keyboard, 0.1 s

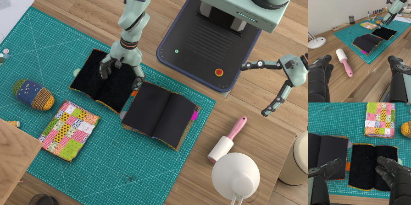R -76 1261 523, -18 92 -35, -89 0 45, 97, tips 0 -61 177, 15 59 178, -15 59 178. L 406 1182 460, -77 56 -30, -36 0 93, 152, tips 0 92 176, 15 -90 178, -15 -90 178. Camera 1377, 4 95 32, 100 -4 0

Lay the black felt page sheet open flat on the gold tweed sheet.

R> a3 w3
